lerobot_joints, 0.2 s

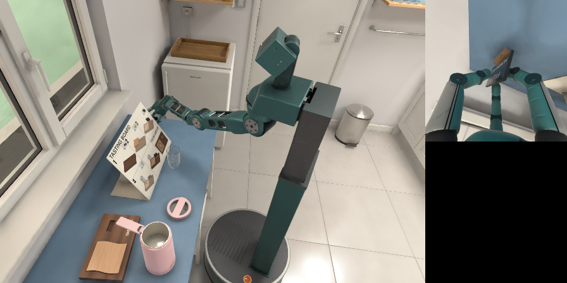R joints 14 57 35 -28 -45 -94, 786 -164 62, 59 16 -79, -27 96 0, 25, tips 0 -20 153, 19 11 153, -18 11 153. Torso joints 556. Base. Camera -127 847 1074, 32 -67 -67, -88 -47 4
{"j1.pos": 13.6, "j2.pos": 56.6, "j3.pos": 34.9, "j4.pos": -28.1, "j5.pos": -44.9, "j6.pos": -93.6, "grip.pos": 17, "thumb_x.pos": 0.0, "thumb_y.pos": -19.9, "thumb_z.pos": 152.5, "index_x.pos": 18.6, "index_y.pos": 10.8, "index_z.pos": 152.6, "middle_x.pos": -18.4, "middle_y.pos": 10.6, "middle_z.pos": 152.6, "t1.pos": 556.4, "forward.pos": 0.0, "left.pos": 0.0, "turn_left.pos": 0.0}

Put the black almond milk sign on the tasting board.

{"j1.pos": 13.6, "j2.pos": 56.6, "j3.pos": 35.0, "j4.pos": -28.1, "j5.pos": -44.9, "j6.pos": -93.6, "grip.pos": 11, "thumb_x.pos": 0.0, "thumb_y.pos": -15.2, "thumb_z.pos": 152.8, "index_x.pos": 14.6, "index_y.pos": 8.3, "index_z.pos": 152.6, "middle_x.pos": -14.3, "middle_y.pos": 8.2, "middle_z.pos": 152.6, "t1.pos": 556.4, "forward.pos": 0.0, "left.pos": 0.0, "turn_left.pos": 0.0}
